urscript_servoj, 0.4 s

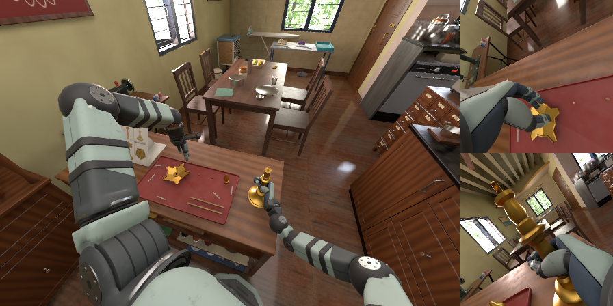R joints 62 5 54 71 -52 25 -19, 524 161 955, 17 98 -2, 98 -17 2, 0, tips 12 40 102, 17 43 106, 4 37 103, -10 38 102. L joints 145 48 -4 95 39 -13 -7, 435 499 994, -23 -28 -93, -58 -73 36, 21, tips 13 -23 105, 20 -56 106, 6 -56 105, -8 -34 56. Torso joints 814. Base. Head 33 46. Camera 122 46 1548, 58 37 -72, 54 -84 0
servoj([1.0887, 0.0891, 0.9370, 1.2477, -0.9044, 0.4418, -0.3233]) # right
rq_move(255) # right
set_thumb([0.012, 0.040, 0.102]) # right
set_index([0.017, 0.043, 0.106]) # right
set_middle([0.004, 0.037, 0.103]) # right
set_ring([-0.010, 0.038, 0.102]) # right
servoj([2.5317, 0.8405, -0.0702, 1.6543, 0.6819, -0.2334, -0.1190]) # left
rq_move(188) # left
set_thumb([0.013, -0.023, 0.105]) # left
set_index([0.020, -0.056, 0.106]) # left
set_middle([0.006, -0.056, 0.105]) # left
set_ring([-0.008, -0.034, 0.056]) # left
set_torso([0.814])
set_base([0.000, 0.000, 0.0000])
set_head([0.5697, 0.8026])

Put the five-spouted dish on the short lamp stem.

servoj([1.0888, 0.0896, 0.9367, 1.2473, -0.9048, 0.4406, -0.3226]) # right
set_thumb([0.015, 0.053, 0.095]) # right
set_index([0.016, 0.029, 0.099]) # right
set_middle([0.004, 0.035, 0.102]) # right
servoj([2.4922, 0.9441, -0.0853, 1.5369, 0.8255, -0.2857, 0.2728]) # left
rq_move(189) # left
set_base([0.000, 0.000, 0.0001])
